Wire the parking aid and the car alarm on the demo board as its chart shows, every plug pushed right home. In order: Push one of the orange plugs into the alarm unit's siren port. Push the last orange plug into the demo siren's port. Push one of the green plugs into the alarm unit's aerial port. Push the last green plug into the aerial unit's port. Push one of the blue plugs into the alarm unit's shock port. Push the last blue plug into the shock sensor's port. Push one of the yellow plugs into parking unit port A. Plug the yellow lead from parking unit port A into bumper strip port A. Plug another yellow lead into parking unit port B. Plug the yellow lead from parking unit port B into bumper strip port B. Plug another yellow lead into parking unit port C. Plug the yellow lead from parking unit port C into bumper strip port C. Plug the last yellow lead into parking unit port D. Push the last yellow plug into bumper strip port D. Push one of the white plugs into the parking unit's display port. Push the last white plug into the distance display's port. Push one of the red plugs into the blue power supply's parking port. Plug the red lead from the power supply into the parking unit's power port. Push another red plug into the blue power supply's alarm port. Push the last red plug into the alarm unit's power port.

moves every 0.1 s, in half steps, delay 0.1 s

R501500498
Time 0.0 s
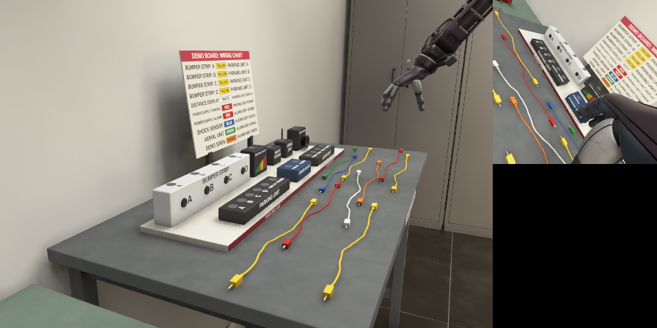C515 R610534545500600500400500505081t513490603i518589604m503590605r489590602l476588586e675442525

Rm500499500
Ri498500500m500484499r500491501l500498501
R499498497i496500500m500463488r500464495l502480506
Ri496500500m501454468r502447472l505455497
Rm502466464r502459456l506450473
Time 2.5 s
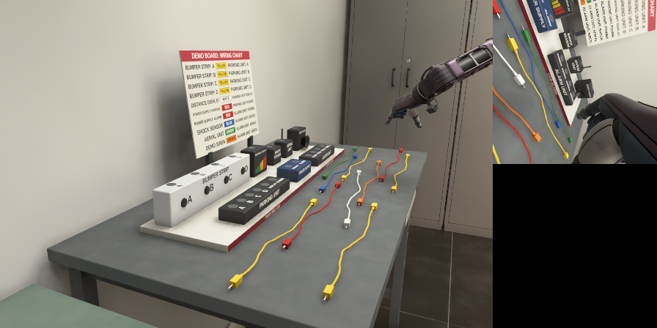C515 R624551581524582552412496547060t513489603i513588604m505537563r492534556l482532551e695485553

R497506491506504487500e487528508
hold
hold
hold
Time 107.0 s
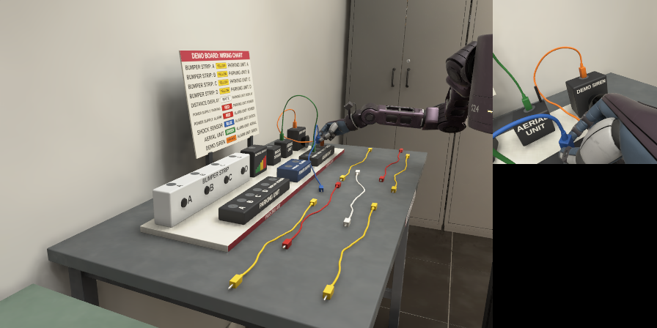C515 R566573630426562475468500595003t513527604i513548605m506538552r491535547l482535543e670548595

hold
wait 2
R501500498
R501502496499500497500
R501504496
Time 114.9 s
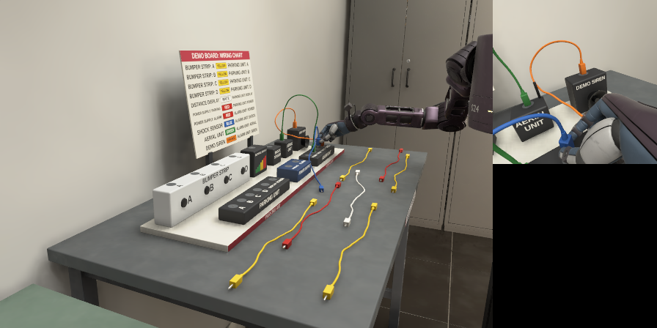C515 R567575630428564475468501595003t513527604i513548605m506538552r491535547l482535543e670548596

R498498499
hold
hold
hold
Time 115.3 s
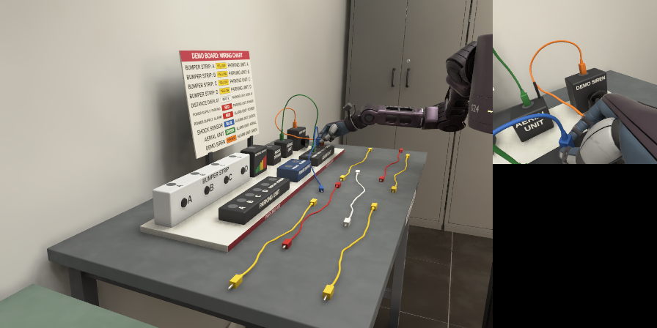C515 R566575630428564475468501595003t513527604i513548605m506538552r491535547l482535543e670548596

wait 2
R501496498
R501492498
R499488497
R497488497
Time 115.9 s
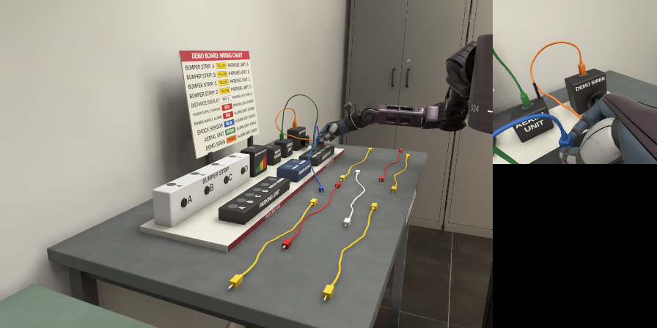C515 R567574630428564475468501595003t513527604i513548605m506538552r491535547l482535543e670547596

R499490497
hold
R499498497
hold
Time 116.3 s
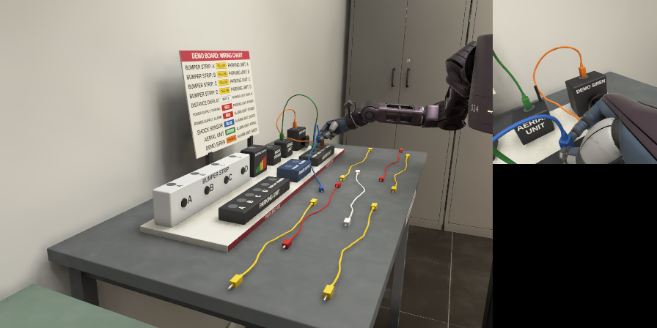C515 R567573630428564474468501595003t513527604i513548605m506538552r491535547l482535543e670547596

hold
hold
R499498496501512498500
R500498494501526498500e489536475
R501496492500532500500e487534477
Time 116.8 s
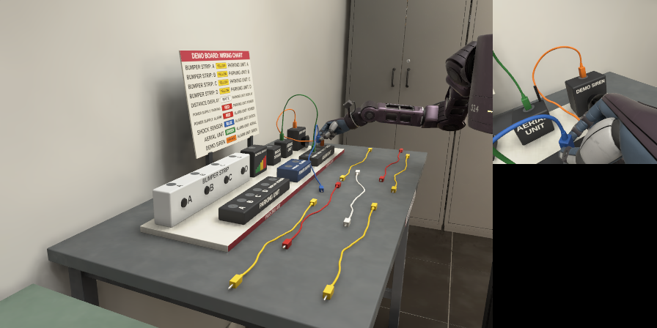C515 R567572630427564477470501595003t513527604i513548605m506538552r491535547l482535543e669548595

R500496494500532500500e486524485
R500494494500532500500e482518492
R498494493500532500500e480512496
R497496495500520500500
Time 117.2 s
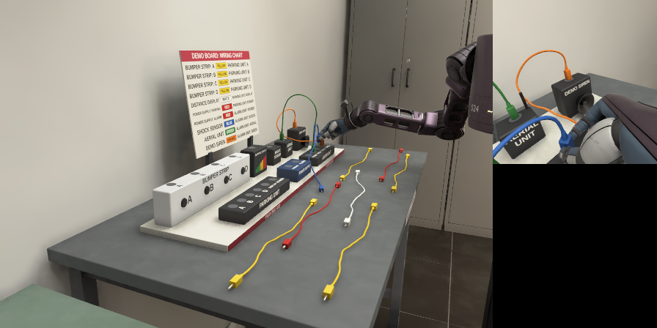C515 R567572629424565494493502600003t513527604i513548605m506538552r491535547l482535543e667554591

R499498497
hold
hold
hold
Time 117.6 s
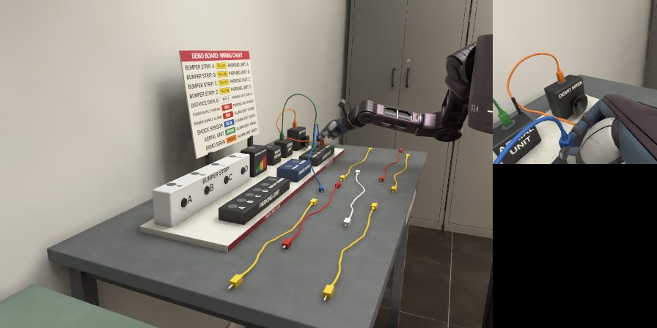C515 R567571629424564500502502600003t513527604i513548605m506538552r491535547l482535543e665555591

R498494506501500498500e500486513
R500490513499500496500e499476523
R501492511e499480516
Re500492506
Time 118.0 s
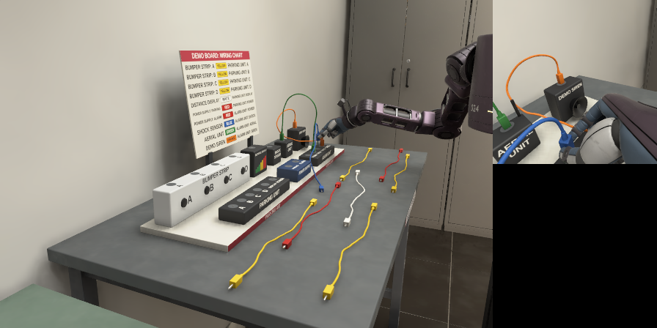C515 R567570631424566500502502600003t513527604i513548605m506538552r491535547l482535543e665553593

R499498497
hold
hold
hold
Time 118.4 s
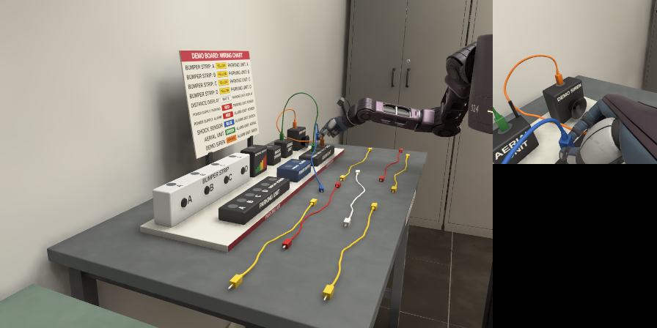C515 R567570631425566500502502600003t513527604i513548605m506538552r491535547l482535543e665552594

hold
hold
hold
R499502496e501494504
R500506494498500499500e504490508
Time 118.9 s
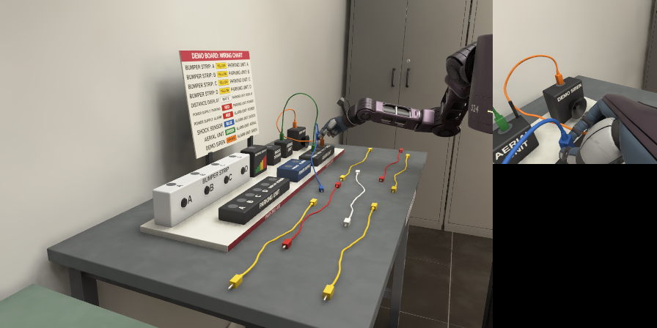C515 R567570631425566500502502600003t513527604i513548605m506538552r491535547l482535543e665552594

R501506492e504488508
R501506492498500499500e504488508
R499504491e501494504
R499504491
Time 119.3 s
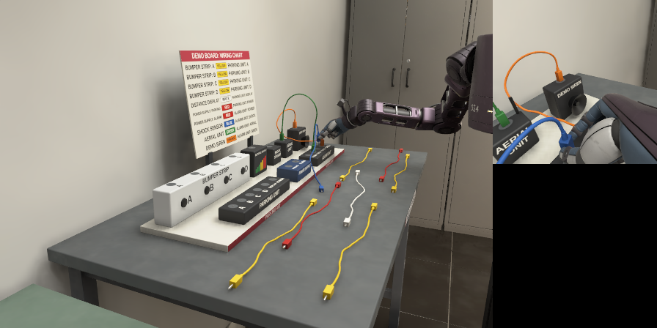C515 R567572630425566499502503600003t513527604i513548605m506538552r491535547l482535543e666549595

R500506494
R499510496
R499510497497500501500
R499510497
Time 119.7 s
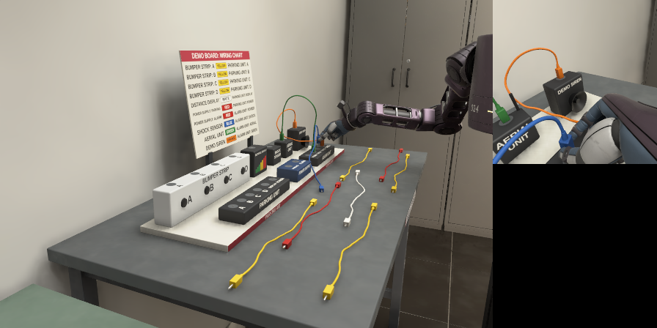C515 R567573629425566499502504600003t513527604i513548605m506538552r491535547l482535543e666550595

R501508498500500500500
R501508498
R498508499
R498508499
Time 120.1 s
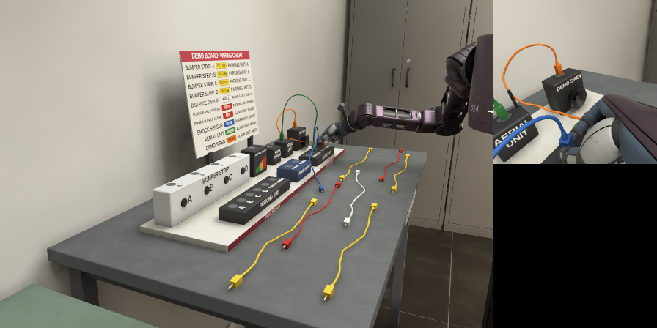C515 R567575629425566499502504600003t513527604i513548605m506538552r491535547l482535543e666551594

R499500497
R501498498
hold
hold
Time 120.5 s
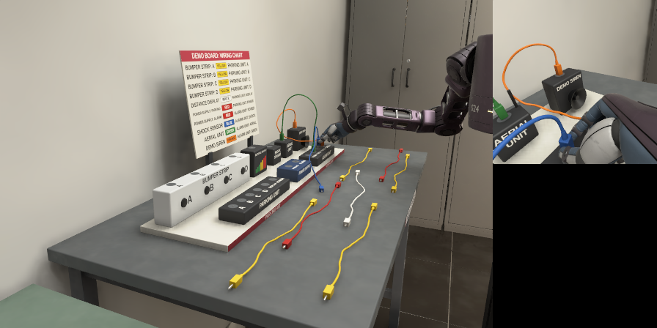C515 R567575629425566499502504600003t513527604i513548605m506538552r491535547l482535543e666551594

hold
hold
R498496499
R498490499
R499486497
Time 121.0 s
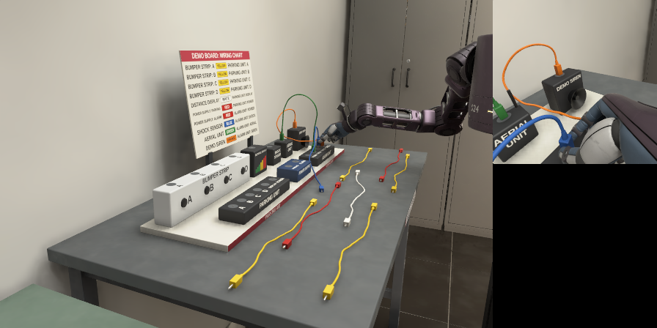C515 R567575629425566499502504600003t513527604i513548605m506538552r491535547l482535543e666551595

R499486497
hold
hold
hold
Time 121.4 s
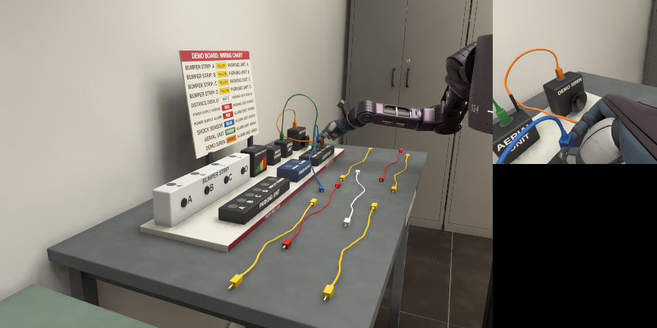C515 R567572630425566499502504600003t513527604i513548605m506538552r491535547l482535543e666550595

R499502497
R498504499503500499500
R496506499
R496504499503500499500
R498502499
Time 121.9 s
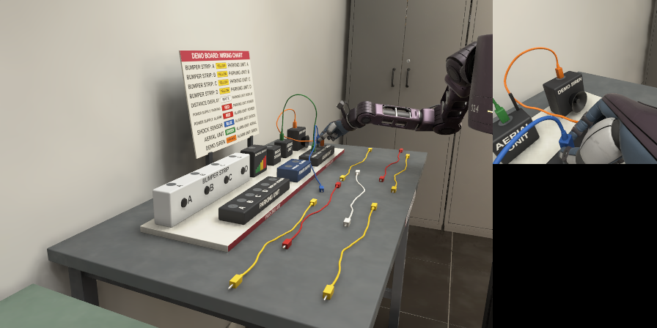C515 R566573630425566499502503600003t513527604i513548605m506538552r491535547l482535543e666550595

R501502498
R501504498
R501506498
R499508497
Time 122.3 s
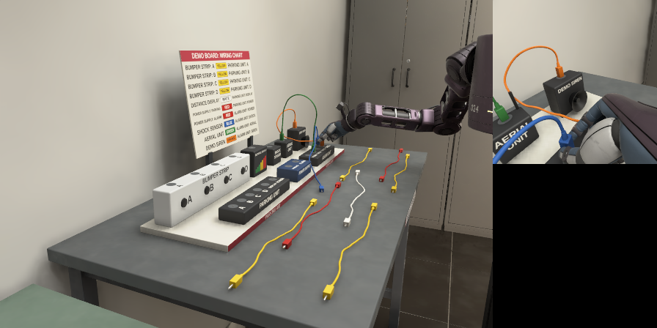C515 R566574630425566500502502600003t513527604i513548605m506538552r491535547l482535543e665550595

R499508497
R499506497
hold
hold
